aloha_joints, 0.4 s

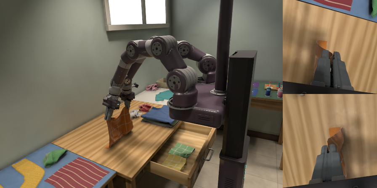R joints -26 56 8 79 -29 35 -40, 539 -21 994, 21 -20 -96, -98 -2 -21, 2. L joints -10 33 49 61 -37 34 -47, 541 179 993, 20 30 -93, 98 1 22, 8. Torso joints 855. Base. Camera -225 917 1485, 53 -78 -32, -84 -54 -7
[-0.178, 0.582, 0.855, 1.058, -0.652, 0.588, -0.812, 0.08, -0.459, 0.979, 0.142, 1.376, -0.508, 0.602, -0.690, 0.02, 0.855, 0.000, 0.000, 0.000]

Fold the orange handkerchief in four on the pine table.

[-0.181, 0.569, 0.904, 1.121, -0.647, 0.562, -0.805, 0.05, -0.486, 0.971, 0.186, 1.439, -0.473, 0.570, -0.684, 0.00, 0.855, 0.000, 0.000, 0.000]
